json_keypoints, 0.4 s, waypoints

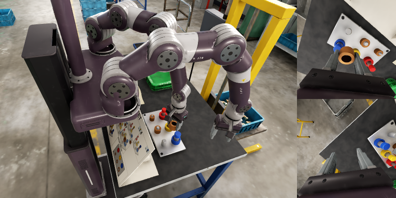R 483 -301 980, 0 -1 -100, -87 50 -1, 63. L 330 -145 932, 1 -1 -100, -39 92 -1, 46. Base. Camera -13 -616 1660, 27 66 -70, 94 -33 5
{"right": {"points": [483.2, -300.2, 1100.1, 519.3, -321.7, 980.3, 447.4, -280.5, 979.8]}, "left": {"points": [328.8, -144.0, 1051.9, 317.6, -114.6, 931.5, 343.2, -175.3, 932.3]}, "base": [0.0, 0.0, 0.000]}

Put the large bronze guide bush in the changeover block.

{"right": {"points": [483.1, -300.1, 1100.1, 519.3, -321.6, 980.4, 447.4, -280.5, 979.9]}, "left": {"points": [267.4, -179.2, 1020.2, 258.8, -148.9, 901.1, 291.9, -193.7, 900.4]}, "base": [-0.2, 0.1, 0.000]}
